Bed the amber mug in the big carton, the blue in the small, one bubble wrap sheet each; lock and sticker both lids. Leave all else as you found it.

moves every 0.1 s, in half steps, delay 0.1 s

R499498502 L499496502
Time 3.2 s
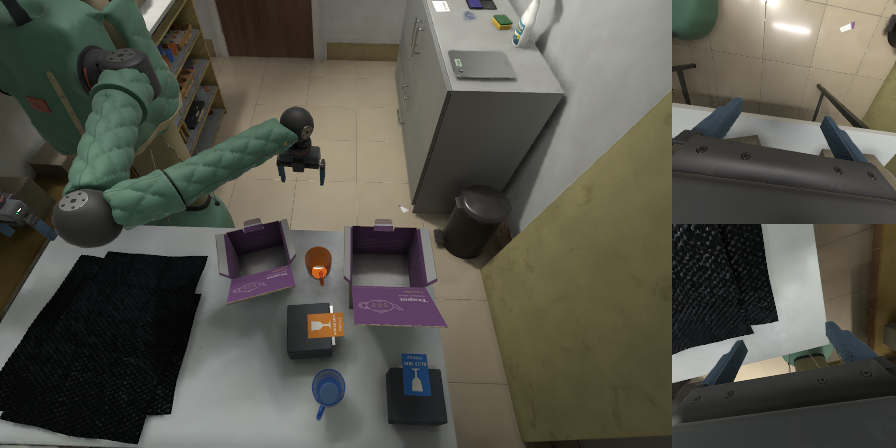C556 R302688368500600500400500510110e177646367 L478694423500600500600500490110e380634348

L499496502 B500501500
B498504500
B497509500
B495514501
B494518501
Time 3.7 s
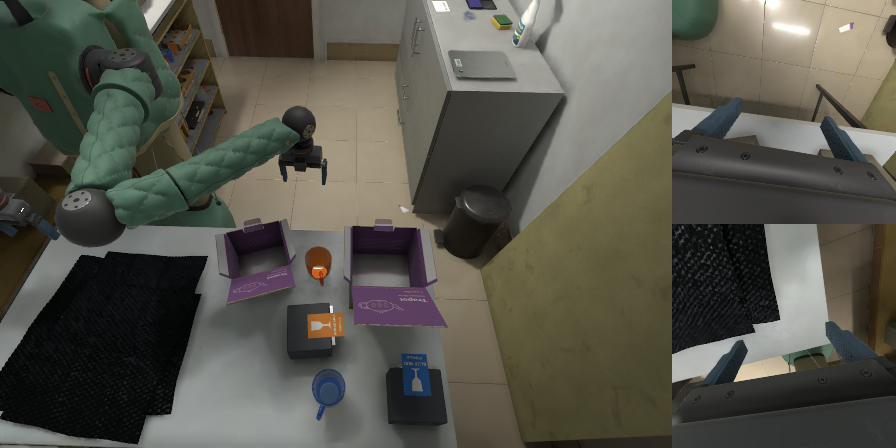C556 R305688369500600500400500509110e181646368 L482694424500600500600500491110e384634349

B492523501
B490527501
B489531502
B488535502
B486539502
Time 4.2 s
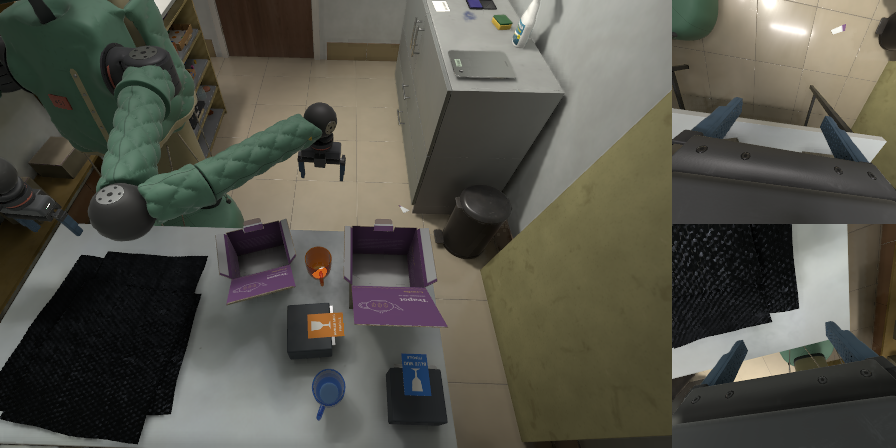C556 R321688373500600500400500509110e197646371 L497694429500600500600500491110e400634353

B485542503
B484546503
B482550503
B481552503
B480555503
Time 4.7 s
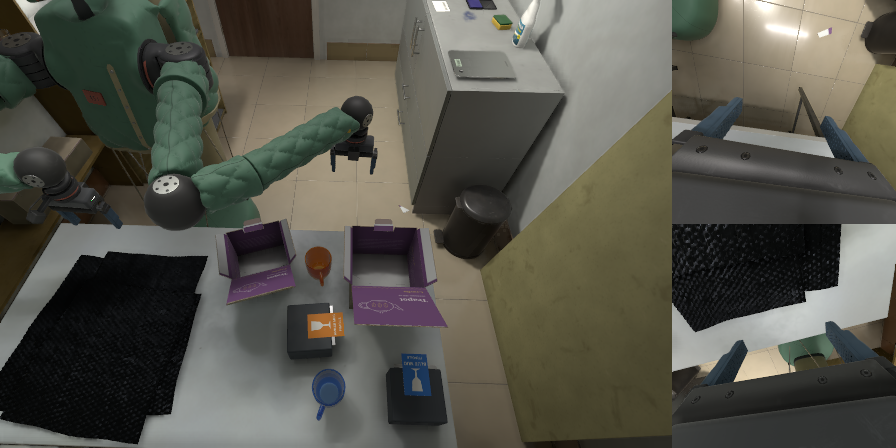C556 R348688379500600500400500508110e223646377 L523694438500600500600500492110e427634360

R499496502 B480557503
B480558503
B479560503
B478561503
B478561504
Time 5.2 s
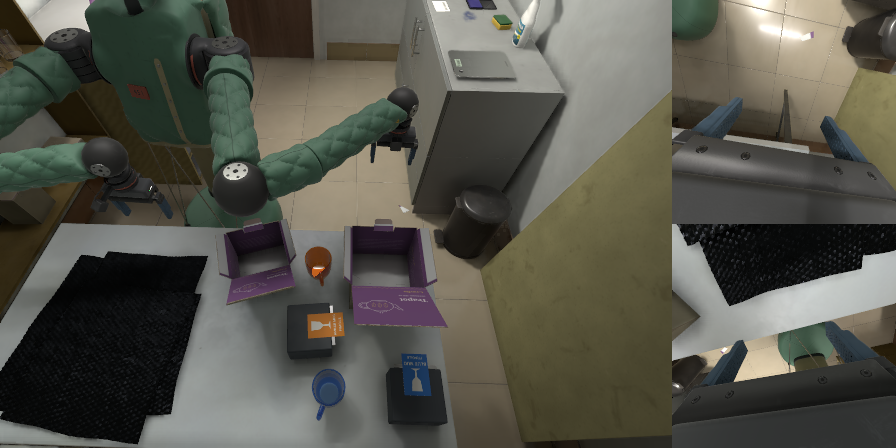C556 R377688387500600500400500507110e249646382 L552695447500600500600500493110e453634368

B478563504
B479561503
B478563504
B478560504
B478561504
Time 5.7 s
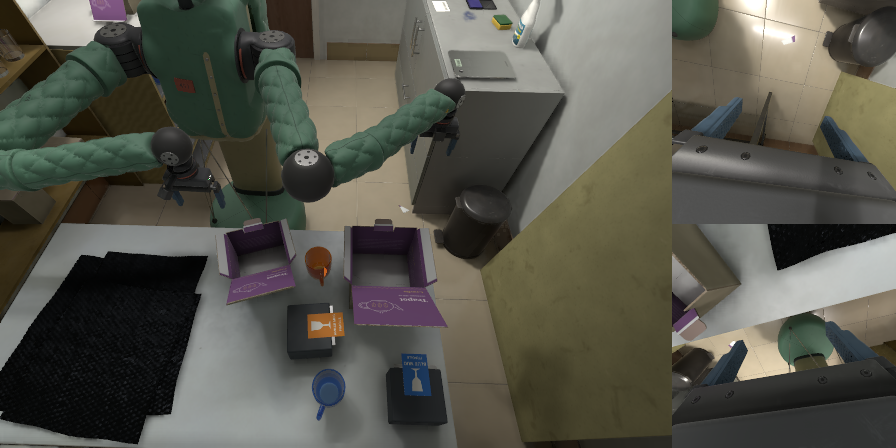C556 R416688397500600500400500506110e291646392 L590694460500600500600500495110e495634380

B479558503
B480557503
B481556503
B481553503
B482550502
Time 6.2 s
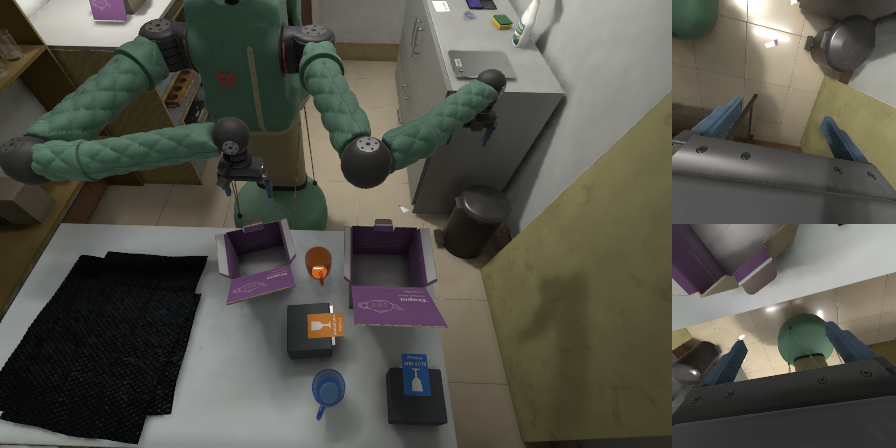C556 R447688406500600500400500504110e322646399 L620695471500600500600500496110e526634390

B483548502
B485545502
B486539503
B487537503
B488532502
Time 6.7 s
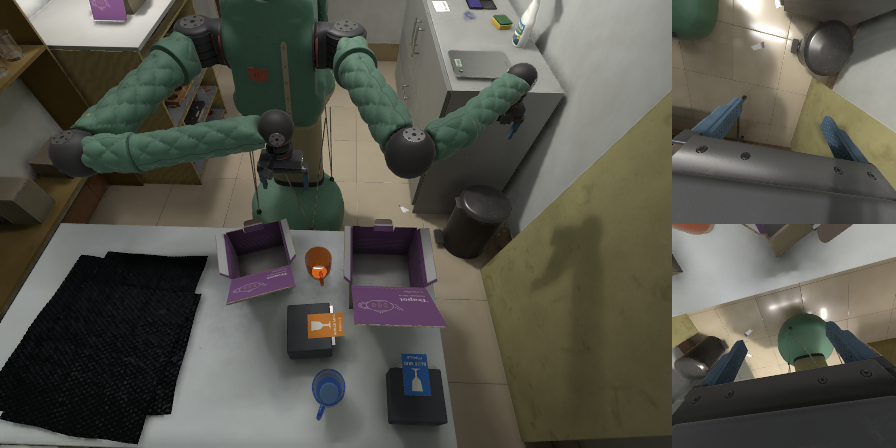C556 R471688413500600500400500504110e346646405 L644695480500600500600500496110e550634398

B490529501
B491525501
B493520501
B495515501
B496510500
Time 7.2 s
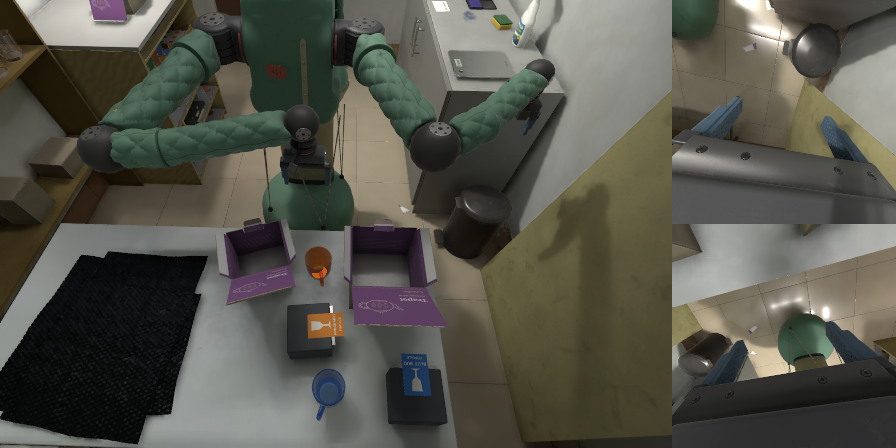C556 R483688417500600500400500503110e357646409 L656695484500600500600500497110e561634402

B498506500
hold
hold
hold
hold
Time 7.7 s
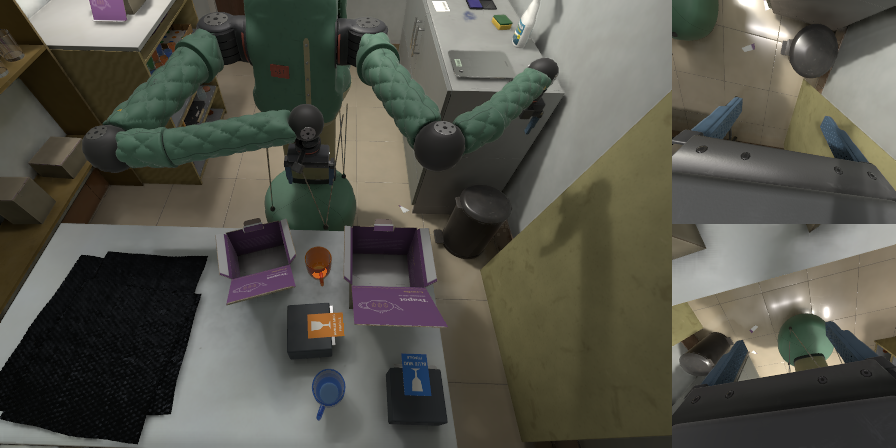C556 R485688418500600500400500503110e361646409 L658694485500600500600500497110e565634403

R466486471500514500460
R431476439500528500460
R408470422500536500460
R411472425500536500460
R413472425500534500460
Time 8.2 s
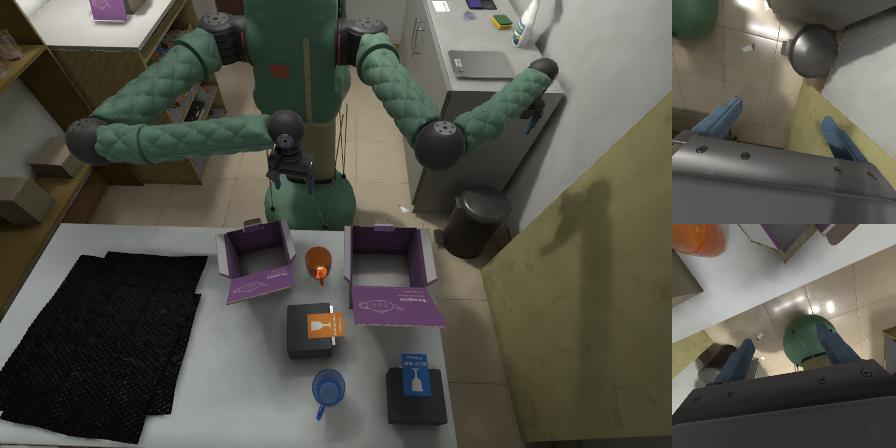C556 R469683403500600500403500526070e345643416 L657694485500600500600500497110e565634403

R415474424498534500472
R415474424498532500500
R415476424498530500500
R413478425500530500500
R413480423500530500500e461492524
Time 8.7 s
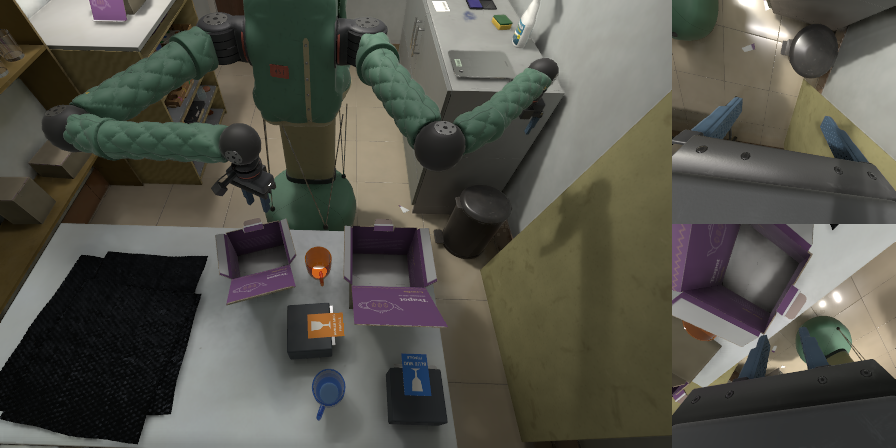C556 R448677383500600500415500552042e330641425 L658694485500600500600500497110e565634403

R413482423498528500500e465490525
R410482421498528500500
R413488423500528500500
R413492425500528500500
R411498423498530500500
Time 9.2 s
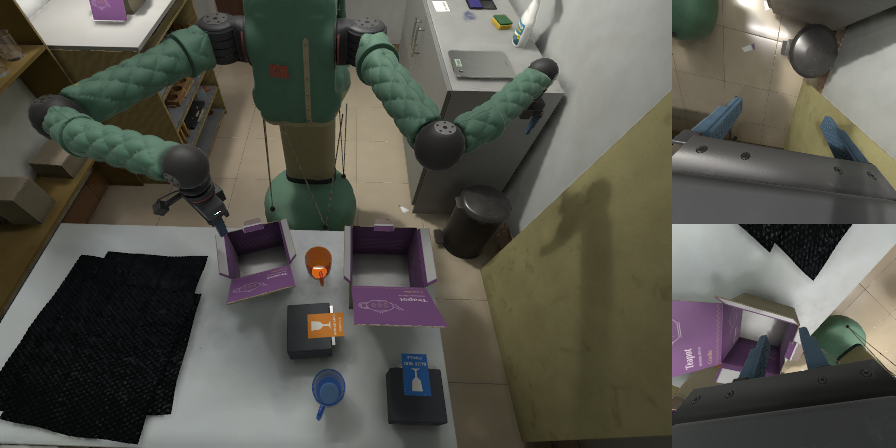C556 R427674364500600501429500570042e323639430 L658694485500600500600500497110e565634403

R413500423498530500500
R415504424498530500500
R413508423499530502500 L495494497500502500485
R413516425499530502500 L479482466500506500500
R416522426500530500500 L461468433500512500500
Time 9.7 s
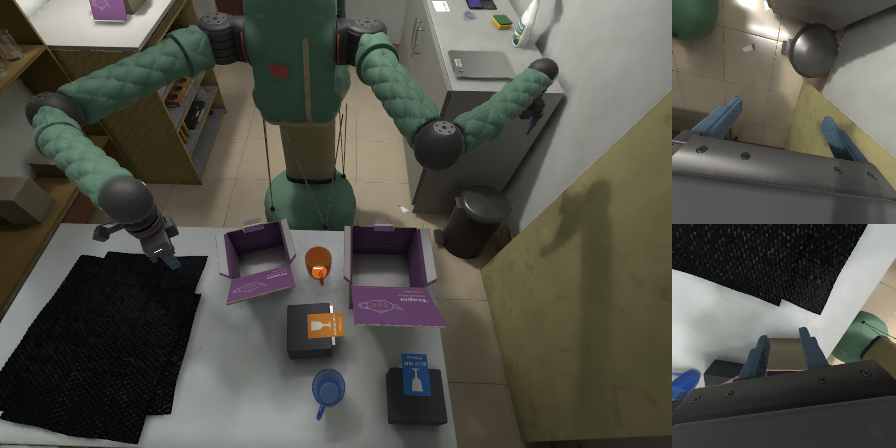C556 R402677341499600500453499588042e318640434 L656693482500600500600500495095e562634402

R416532428500530500500 L449458418500516500500
R419540429498532500500 L447458418500516500500
R423548430498532500500e519516485 L451460417500516500500
R426552434498532500500 L451462417500516500500
R431558437498532500500 L453462417498516500500
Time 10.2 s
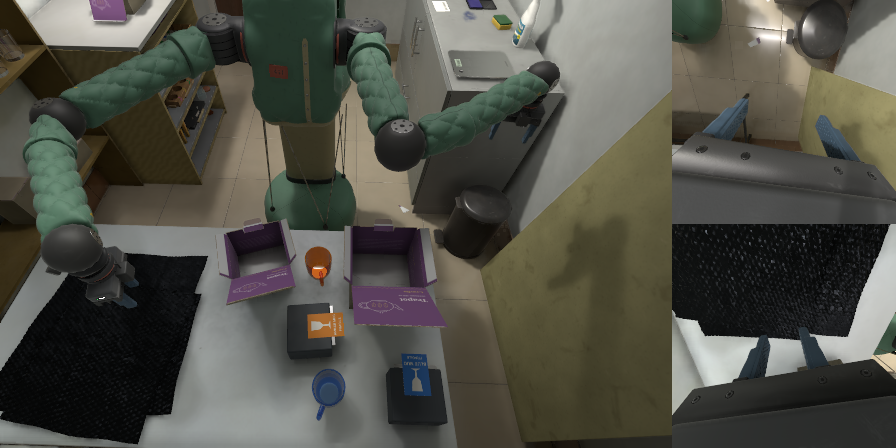C556 R381688322500600501480499598042e320643432 L643683460500600501598500481095e536629398

R433562436498532500500 L452460415498516500500
R433564438499532502500 L453460417500516500500
R436568440499532502500 L453460417500516500500
R444576448498528500500 L453462419498516500500
R457578459496522501500 L453464419499516502500
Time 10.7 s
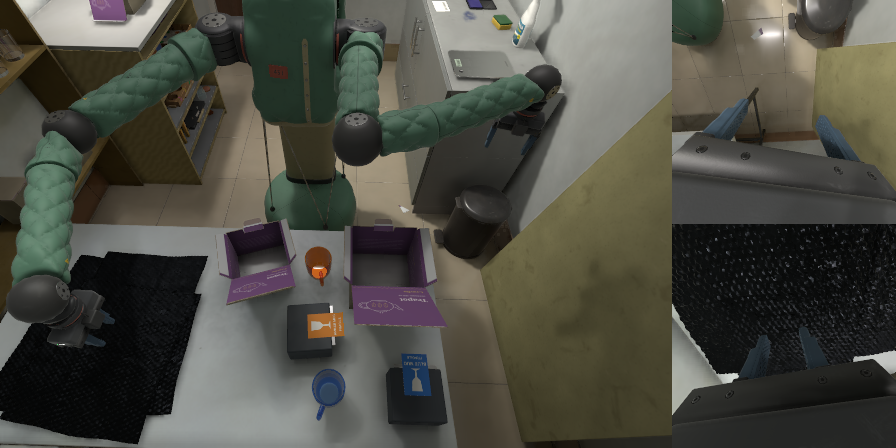C556 R364706306500600501509499600042e327650427 L630673437501600500594499467095e513625399

R473582476499514502500 L452462415499518502500
R491576488 L456462422500516500500
R501548498498500500500 L476476452
hold
L502500501
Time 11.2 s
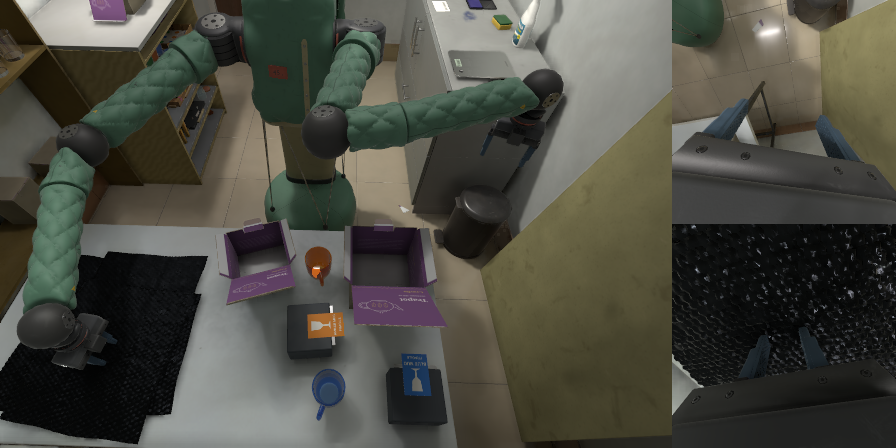C556 R359722302500600500515500599042e331657426 L621666421501600500590500457095e499623402

hold
hold
hold
R502496501 L503498503
R505494503 L505496505
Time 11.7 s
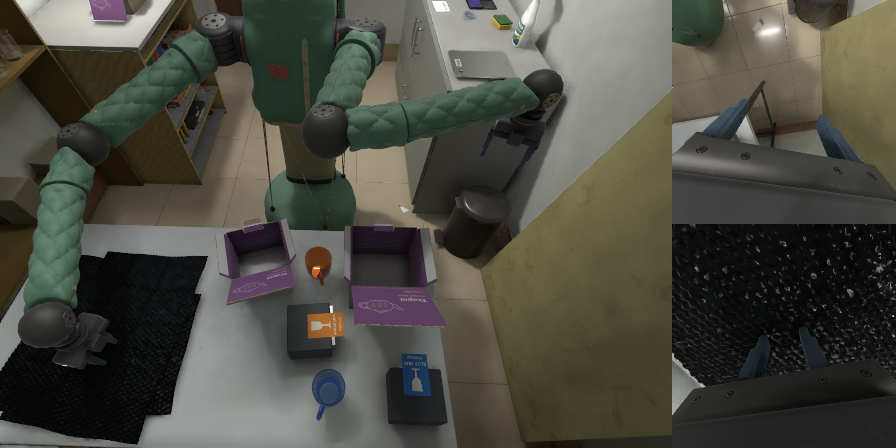C556 R359722302500600500515500599042e330657426 L621666421500600500590500457095e499623402

hold
hold
L502500501
hold
L511488526504498499500
L523468568514490497500e519504495
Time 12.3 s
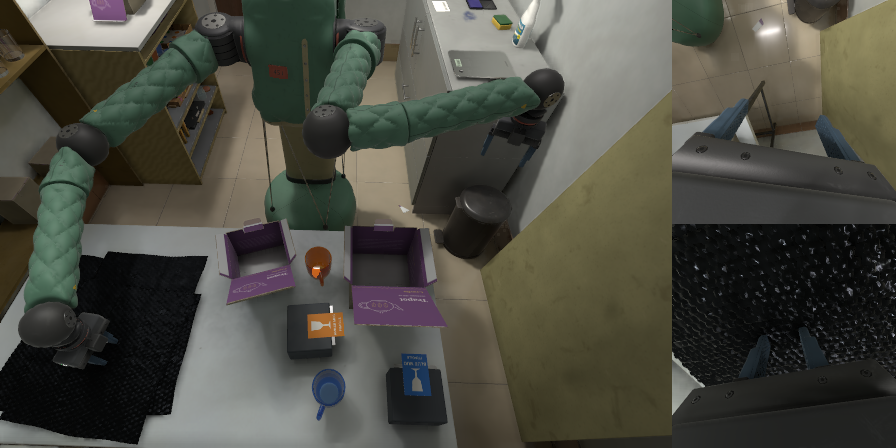C556 R360722302500600500515500599042e330657426 L622666423501600501591500458095e500623401

L533452601523484492500e527506493
R503494503 L536446611524484490500
L534444611527484491500
L532442612527482491500
L524436607527480491500
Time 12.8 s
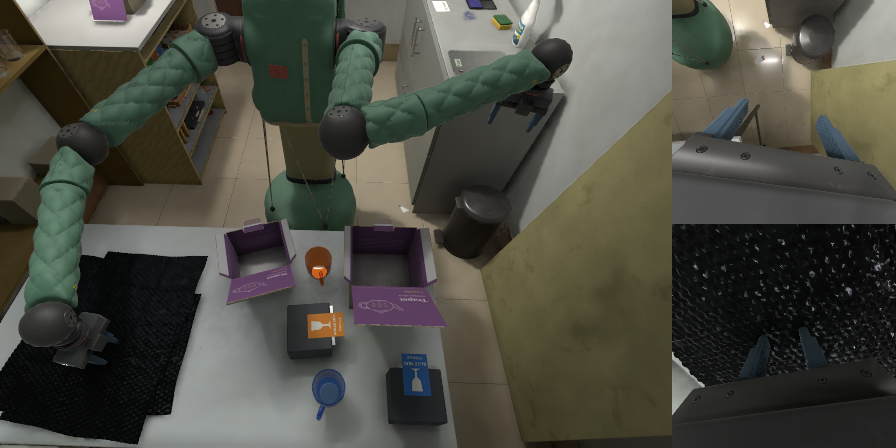C556 R360722302500600500515500599042e330657426 L629654447506598520595501470095e509622400

L509426601528480489500
L496420594528480489500e516522496
R500496502 L488412592528478489500e516522496
L480408587529476491500e516522496
L473408581529476491500e511530495
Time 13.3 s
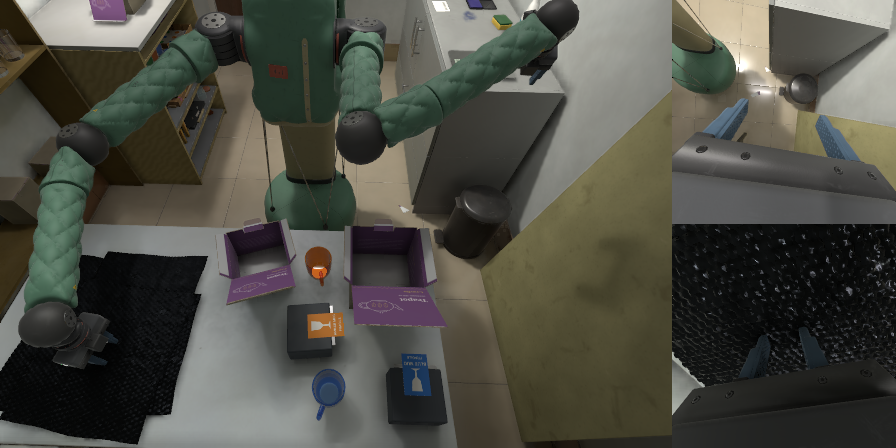C556 R360722302500600500515500599042e330657426 L628631474508588546599496490095e520625399

L462406569528476489500e505534497
L448402558528476489500e495534497
L440406548526476489500e493538498
L434406543524474490500e495536497
L429408536524474488500e493540498
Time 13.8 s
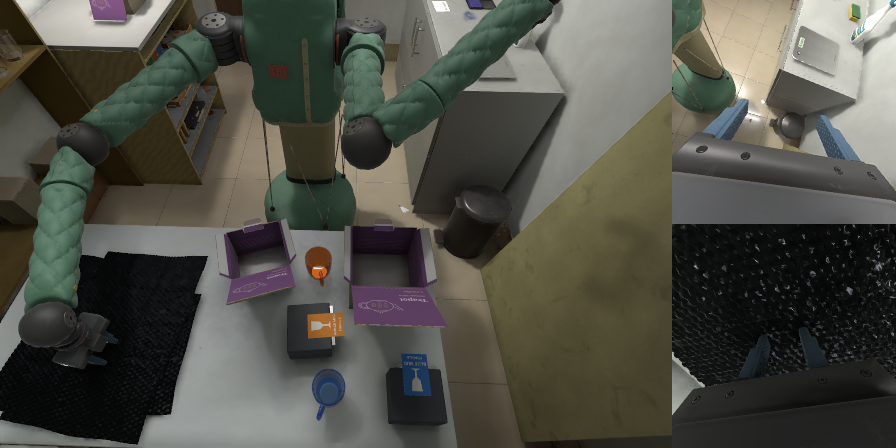C556 R360722302500600500515500599042e330657426 L614607489504574567598486510095e522629398

L419414524522474488500e485544498
L410422512522474488500e477548499
L406424505520472489500e475548498
L401428500519472487500e477550499
L400434494517472487500e479550499
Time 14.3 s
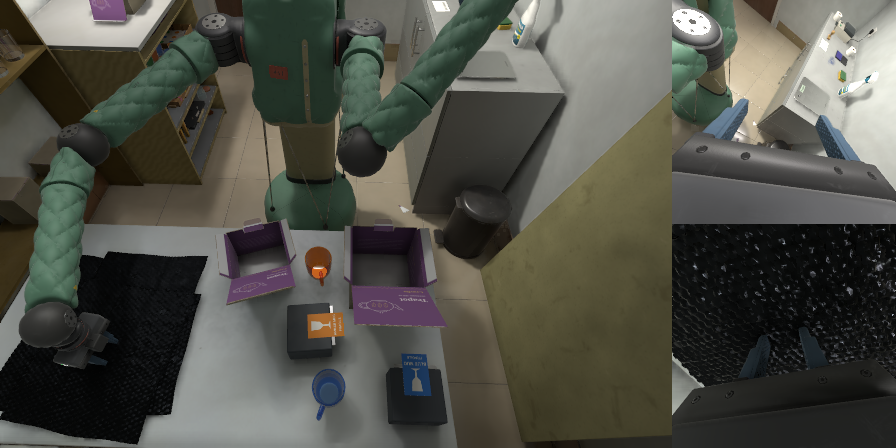C556 R360722302500600500515500599042e330657426 L590586491495561579591471529095e519636398

Re523506484 L398444486516472488500e478554501
L396456478514472488500e476558502
L389462470513472486500e476562504
L391464467513472486500e474558504
L392472465511472487500e477556506
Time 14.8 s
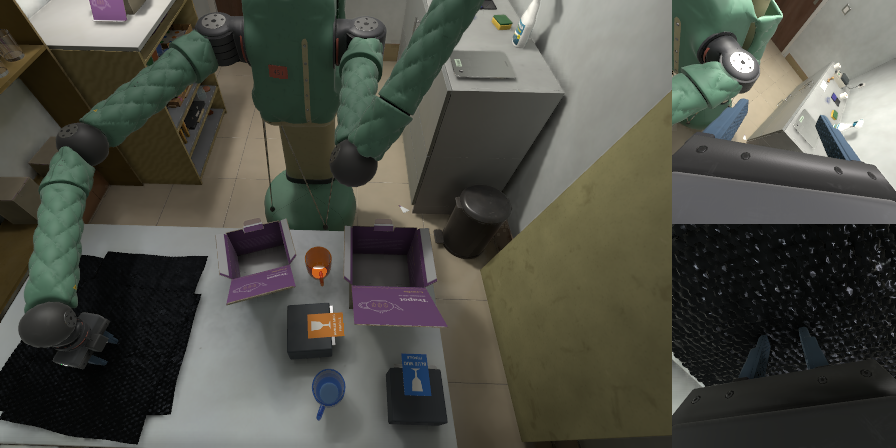C556 R360722302500600500515500599042e330656426 L562574485482553583578456545095e514645398

L391480459511472485500e475564506
L391492453509472485500e475568508
L394502448507472486500e478568510
L394508446504472484500e510578508
L394510446504472484500e539580507
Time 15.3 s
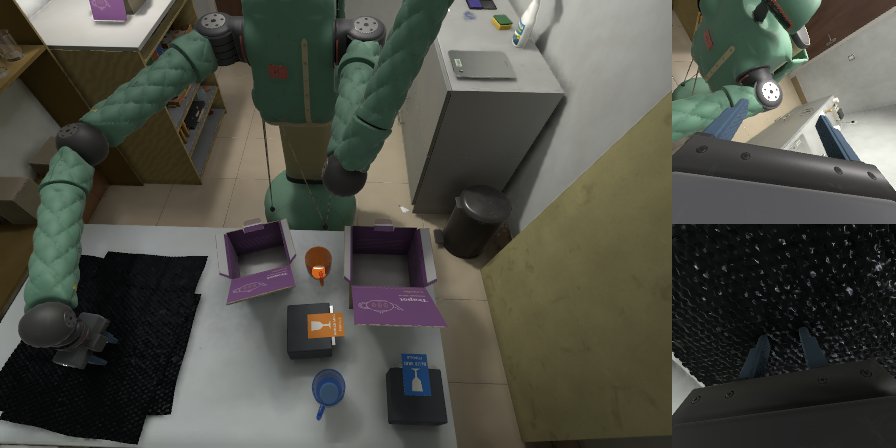C556 R360722302500600500515500599042e330656426 L533573472470550581558442558095e511658400

L399516443504472484500e562578507
L407526439502472483500e589576509
L407536434500472484500e625574512
L414544435498472484500e645558518
L418548434500472482500e644542522
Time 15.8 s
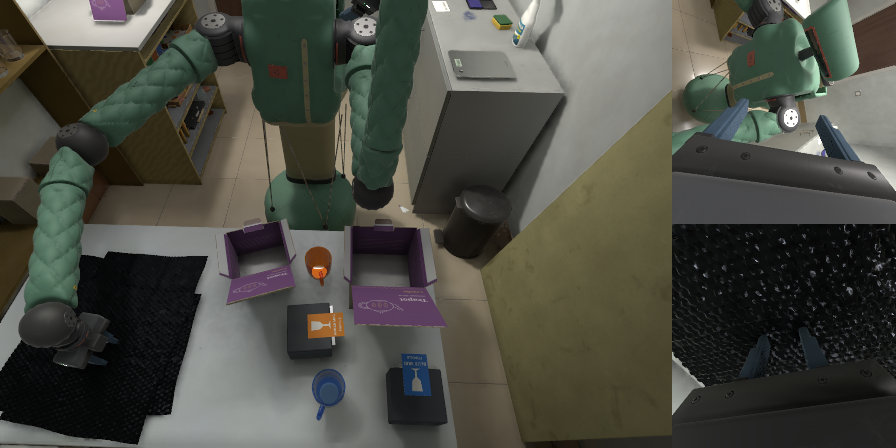C556 R360722302500600500515500599042e330656426 L508581456459554573533434567095e537673402

L417550432500472482500e644522526
L421554431498474482500e639502527
L426562428496474483500e638486532
L436570425493472481500e634472535
L446574423491472480500e627456537
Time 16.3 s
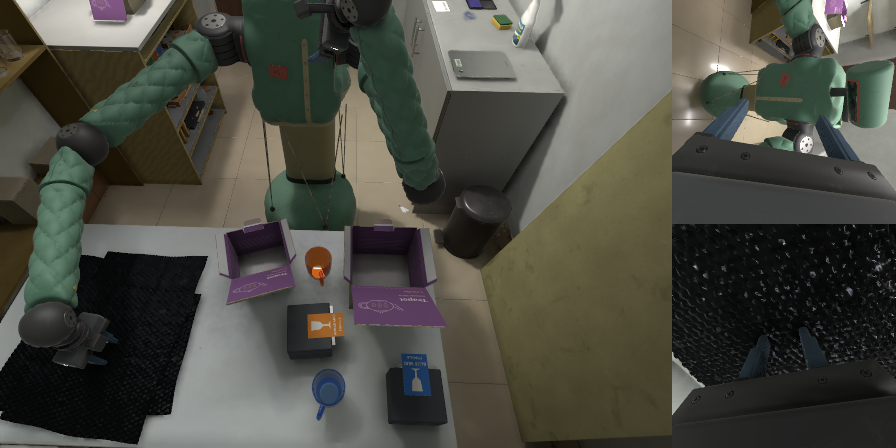C556 R360722302500600500515500599042e330656426 L487596437454563563505432573095e572670408

L452580423491474480500e612444536
L452578423491474480500e595434532
L460580421491476480500e563446523
L469582415488476478500e536468514
L481582414488478478500e525470510
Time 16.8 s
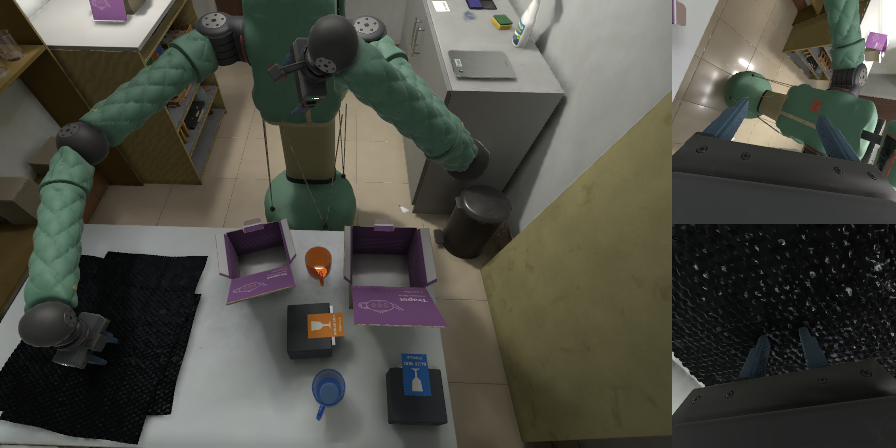C556 R360722302500600500515500599042e330656426 L476618416456576548476439576095e593655415

L495582413486478479500e523478511
L505580412486478479500e519484510
L507582412486480479500e514474507
L509582411486480477500e507474502
L512580415484480477500e498494499
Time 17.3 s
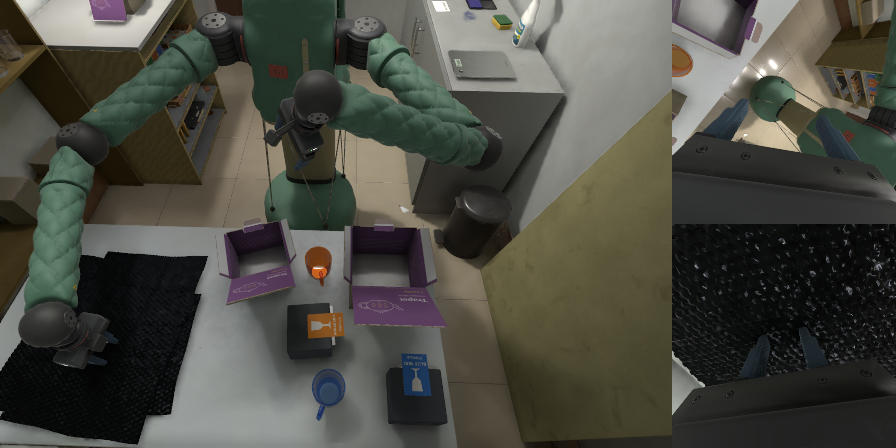C556 R360722302500600500515500599042e330656426 L476640393466588532452454575095e599648418

L520582415484480475500e495504497
L532582422481480474500e509482504
L545582425479480472500e512468507
L552576427478482470500e507478504
L553578429478482468500e500492500
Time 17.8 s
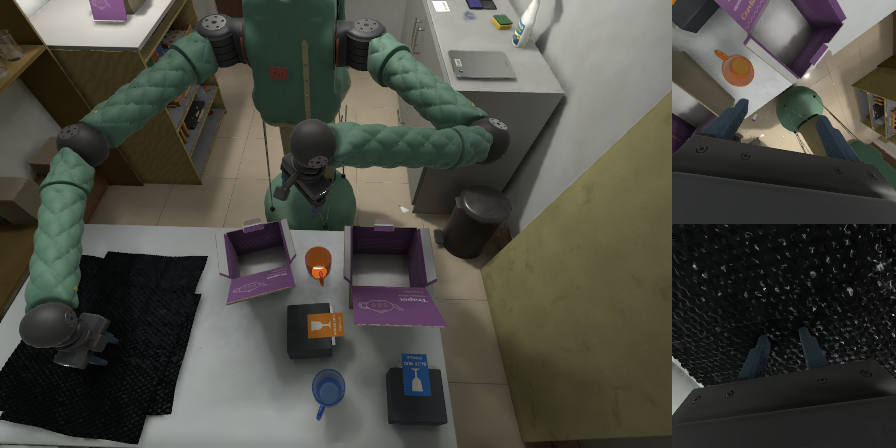C556 R360721302500600500515500599042e330655426 L484661372485598512431480570095e601642419

L553586431478482470500
L542562444482484478500
L522528474491492488500
hold
L500494502
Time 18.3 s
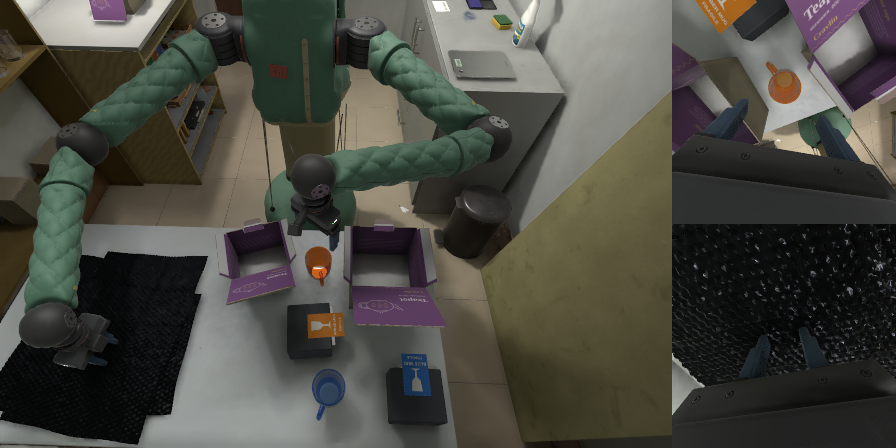C556 R360722302500600500515500599042e330656426 L493675361500600501423500564095e602643420

hold
hold
R502500501
R502502501
R500502502
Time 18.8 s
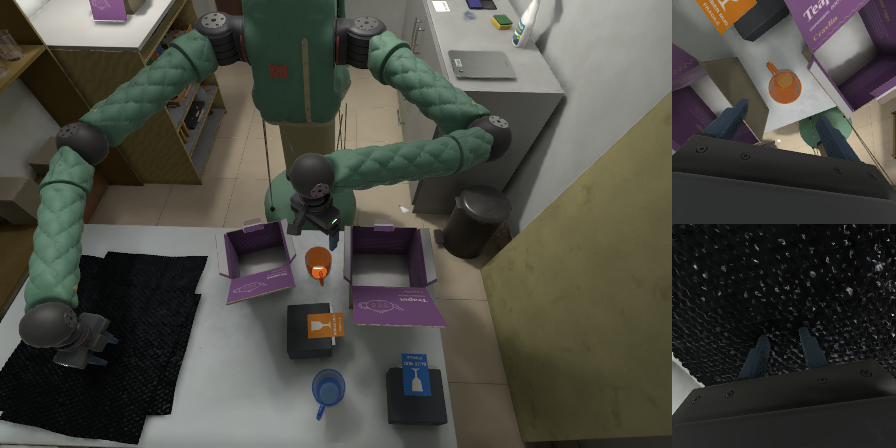C556 R360722302500600500515500599042e330656426 L493675361500600500423500564095e602643419

R501502504
hold
R500500502500500500490
R500502502500500500490
R501502504500500500490
